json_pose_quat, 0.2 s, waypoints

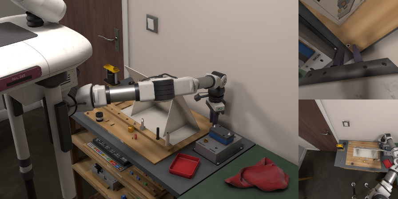R 871 -244 47, 1 0 -100, 54 84 0, 26. Base. Camera -409 -1055 1018, 63 60 -50, 69 -72 0
{"arm": {"position": [0.871, -0.244, 0.047], "rotation": [0.003, 0.281, 0.960, 0.001], "gripper": 0.026}, "base": [0.000, 0.000, 0.000]}

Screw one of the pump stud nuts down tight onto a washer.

{"arm": {"position": [0.871, -0.244, 0.033], "rotation": [0.003, 0.278, 0.961, 0.001]}}
